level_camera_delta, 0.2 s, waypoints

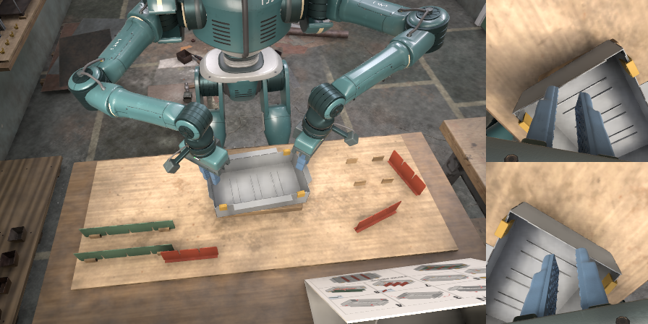R -97 710 494, 7 100 1, -82 5 57, 19. L 141 710 537, -13 99 -3, -57 -10 -82, 19. Base. Camera 833, -2 80 61, 100 2 0

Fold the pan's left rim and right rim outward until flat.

R500509501500500500500 L499511502500500500499 B500500500
